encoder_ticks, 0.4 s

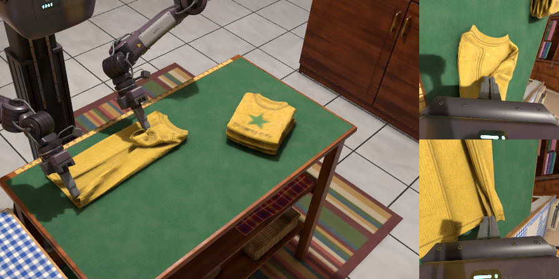R joints -21 27 -15 115 2 -49 -62, 464 -221 31, 66 0 -75, 75 1 66, 2. L joints 46 42 -118 119 54 -72 -32, 377 99 35, 67 0 -74, 74 0 67, 2. Torso joints 785. Base. Camera 1338 -623 1121, -49 53 -69, 69 72 6
1808,2352,1882,3358,2071,1490,1345,2,2571,2520,704,3400,2668,1228,1688,2,785,0,0,2048

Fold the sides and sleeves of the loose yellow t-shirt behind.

1803,2353,1882,3362,2074,1491,1345,0,2570,2521,707,3401,2665,1227,1688,3,785,0,0,2048
